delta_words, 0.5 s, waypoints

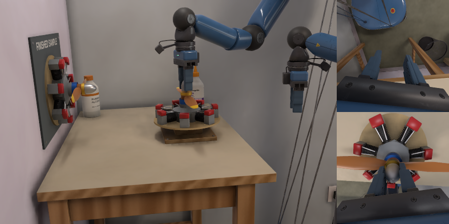R 52 222 1213, 0 100 0, -36 0 93, 30. L 413 295 1157, 0 100 0, -19 0 -98, 49. Base. Camera 396, -1 25 97, 100 4 0

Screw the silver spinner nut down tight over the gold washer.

R right 1 cw 32 close 30 L right 0 B500500500
